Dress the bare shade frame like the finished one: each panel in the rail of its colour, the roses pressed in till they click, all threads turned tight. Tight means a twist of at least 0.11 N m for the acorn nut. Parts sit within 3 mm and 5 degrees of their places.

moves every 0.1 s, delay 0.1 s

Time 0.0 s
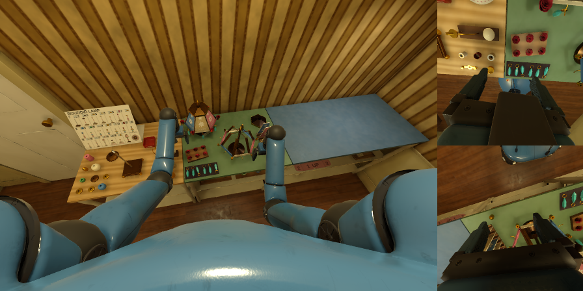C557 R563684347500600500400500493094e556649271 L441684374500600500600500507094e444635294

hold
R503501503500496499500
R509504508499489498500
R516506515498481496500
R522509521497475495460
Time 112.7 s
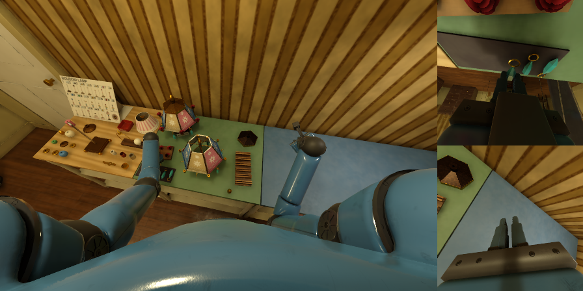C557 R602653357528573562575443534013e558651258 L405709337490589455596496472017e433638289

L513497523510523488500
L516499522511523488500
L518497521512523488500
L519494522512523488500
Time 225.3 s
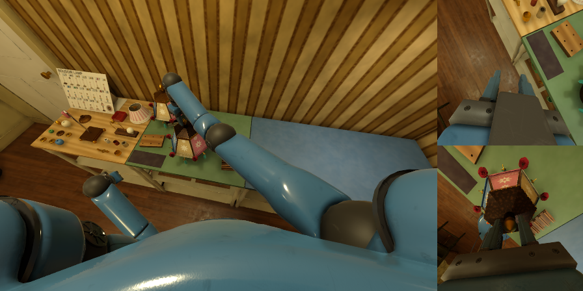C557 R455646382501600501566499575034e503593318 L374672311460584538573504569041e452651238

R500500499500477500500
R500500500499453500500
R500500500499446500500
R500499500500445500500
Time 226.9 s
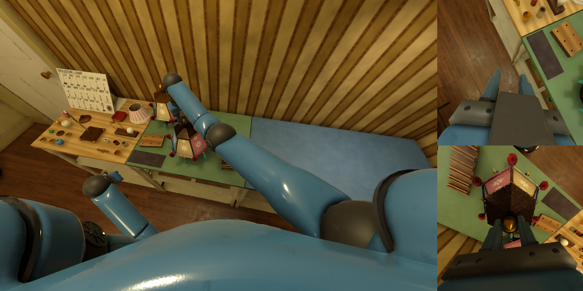C557 R455646382500600500422500438034e503593318 L374672311460584538573504569041e452651238

R500499499500445500500
R500500499500445500500
R500500500500445499500
R500500500500445499500
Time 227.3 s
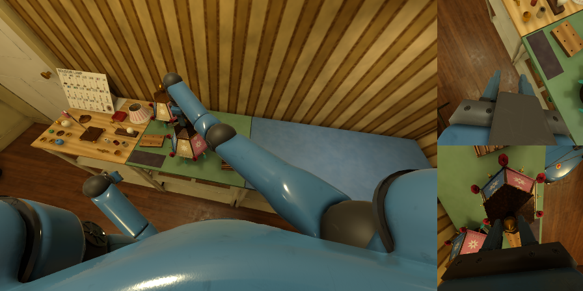C557 R455646382500600500494500400034e503593318 L374672311460584538573504569041e452651238

R500499500500445500500
R500499500500445500500
R501500500500445500500
R500500500500445500500
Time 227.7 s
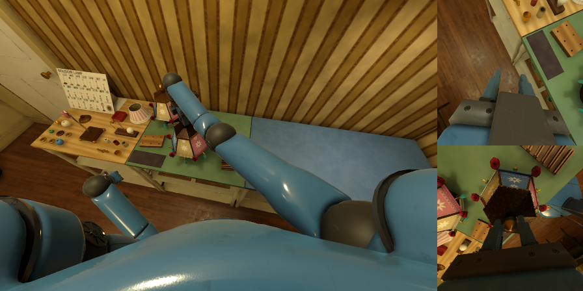C557 R455646382500600500570500429034e503592318 L374672311460584538573504569041e452651238

R500500500500445500500
R500499500500445500500
R500500499500445500500
R500500500500449500485
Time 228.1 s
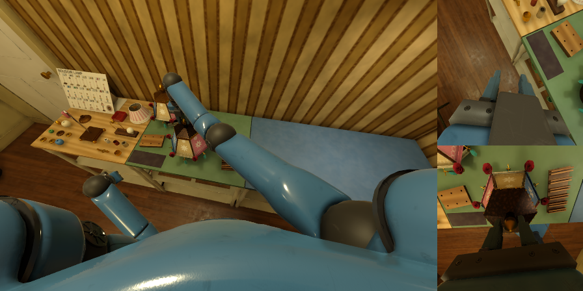C557 R455646382500600500600500504034e503593318 L374672311460584538573504569041e452651238

R500500500500469499500
hold
R500500499500500500500
R500499500500506501500
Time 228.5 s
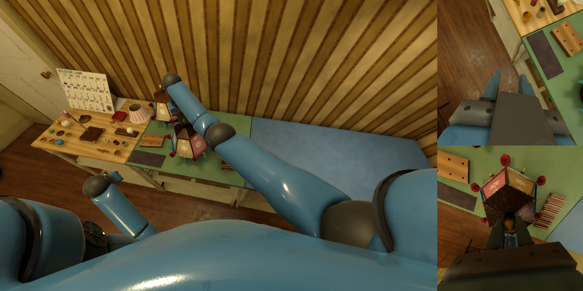C557 R455646382501600501591499541026e503592318 L374672311460584538573504569041e452651238

R500499500500525500500
R500499500500544500500
R500499499500552501500
R500499499500554500500
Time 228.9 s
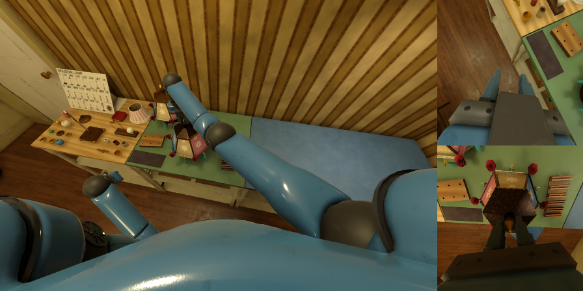C557 R455646382501600500600499496025e503592318 L374672311460584538573504569041e452651238

R500499499500554500500
R500499500501554500500
R499499500501555500500
R499499500501555501500
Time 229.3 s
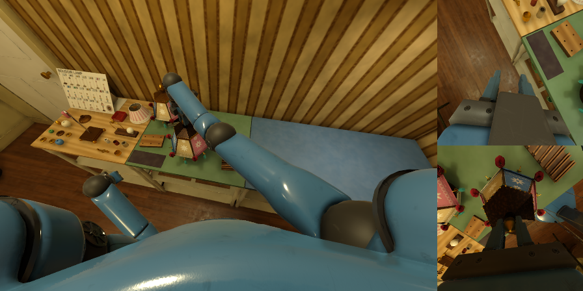C557 R455646382501600500572499431025e503592318 L374672311460584538573504569041e452651238

R499499500500554501500
R499499500500554501500
R499499500501554500500
R499499500501554500500
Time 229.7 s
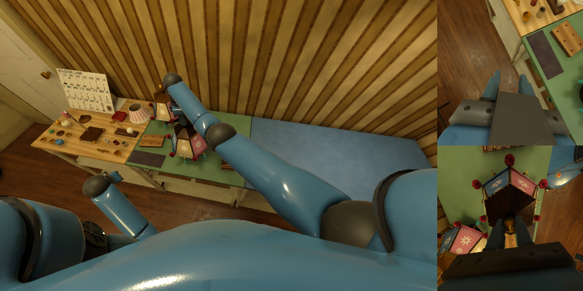C557 R455646382500600500488500401025e503593318 L374672311460584538573504569041e452651238

R499499500501555500500
R499499500500555500500
R499499500501554500500
R499499501501554500500
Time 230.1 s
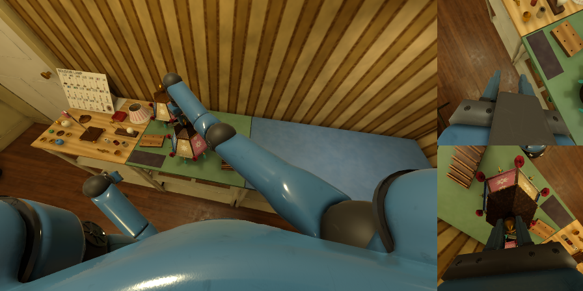C557 R455646381500600500419500442025e503592318 L374672311460584538573504569041e452651238

R499499501501554501500
R500499501501554501500
R500499501500554500500
R500499501500555500500
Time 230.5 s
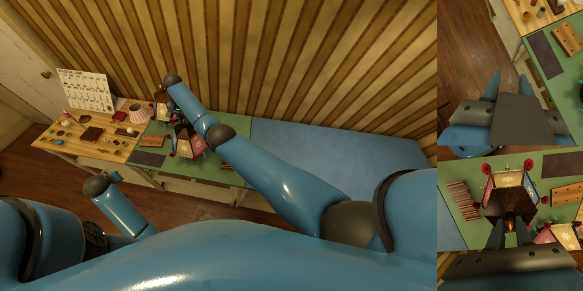C557 R455646382500600500402500519025e503593318 L374672311460584538573504569041e452651238

R500499501501555500500
R500499501501554500500
R500499501501554500500
R500499500501554500500
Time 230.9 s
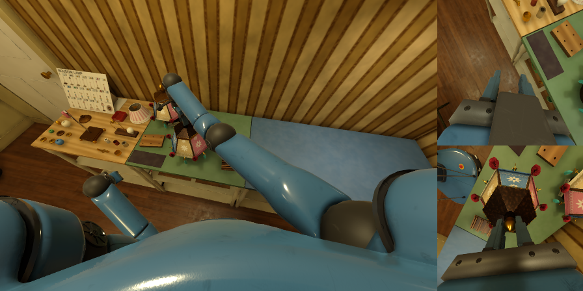C557 R455646382501600500448500585025e503593318 L374672311460584538573504569041e452651238

R500499500501554500500
R500499500501555500500
R500499500501555500500
R500499500501551500500
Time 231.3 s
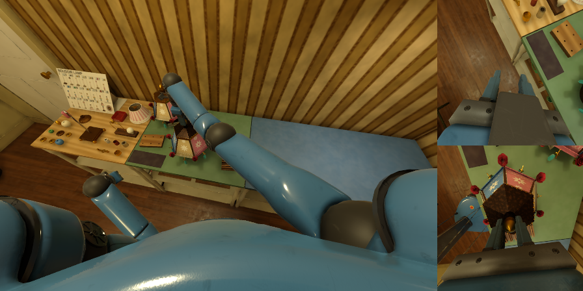C557 R455646381501600500518500598025e503592318 L374672311460584538573504569041e452651238

R500499500501533500500
R500499500501514500510
R500499500501505500509
R500499500500503500500
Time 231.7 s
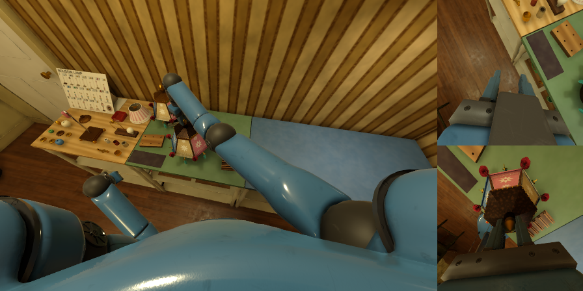C557 R455646382500600500564500577025e503592318 L374672311460584538573504569041e452651238

hold
hold
hold
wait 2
R501500500500478500500
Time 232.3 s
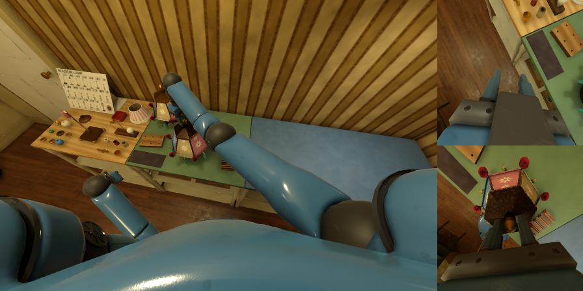C557 R455646382500600500566500575034e503592318 L374672311460584538573504569041e452651238

R500500500500456500500
R500499500500449500500
R500499499500449500500
R500500499500449500500
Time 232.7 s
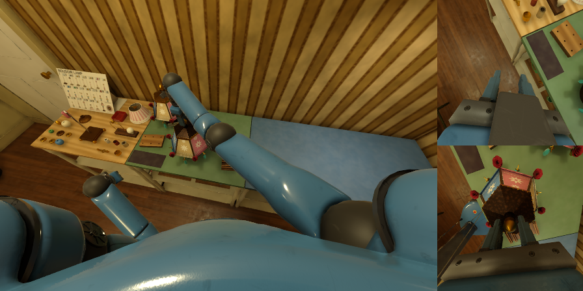C557 R455646382500600500520500598034e503592318 L374672311460584538573504569041e452651238

R500500500500449500500
R500500500500448500500
R501500500500448500500
R501500500500449500500
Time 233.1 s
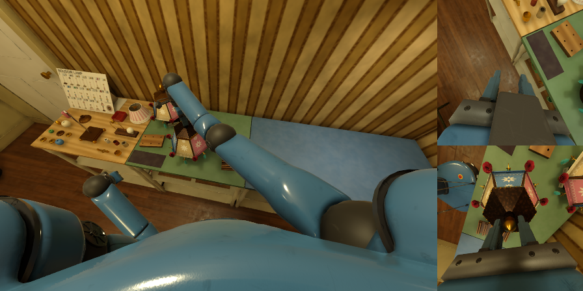C557 R455646382500600501445499583034e503593318 L374672311460584538573504569041e452651238

R500499500500449500500
R500500499500448499500
R500500499500448499500
R500500500499449500500
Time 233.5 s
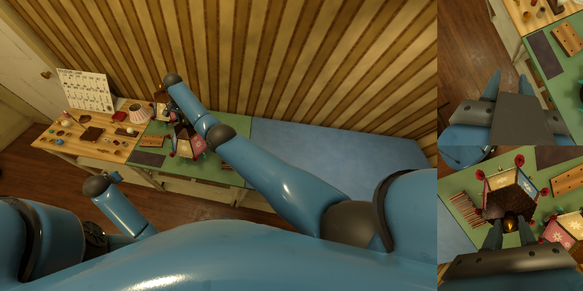C557 R455646382500600501402500520034e503594317 L374672311460584538573504569041e452651238

R500499500499449500500
R500499500500449500500
R500500500500449500500
R500500500500448500500
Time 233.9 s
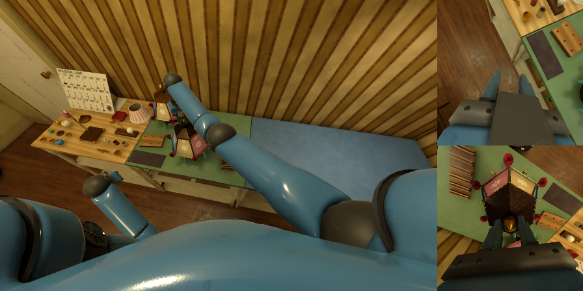C557 R455646382500600500416500446034e503593318 L374672311460584538573504569041e452651238

R500499499500448500500
R500499499500449500500
R500500500500449500500
R500500500500448500500
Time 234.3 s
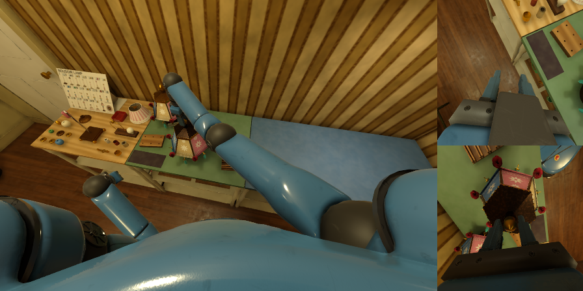C557 R455646382500600500479500402034e503593318 L374672311460584538573504569041e452651238

R501499500500448500500
R501499500500449500500
R500500500500449499500
R500500500500449500500
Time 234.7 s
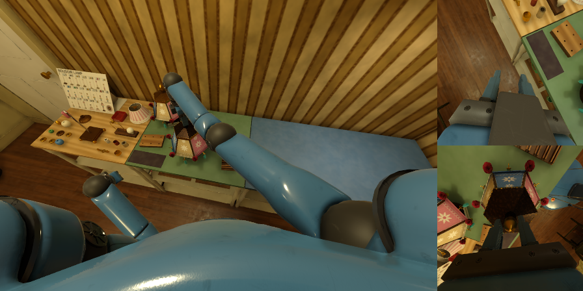C557 R455646382500600500554500416034e503593318 L374672311460584538573504569041e452651238

R500499500500448500500
R500500500500448500500
R500499500500449500500
R500500499500449500500
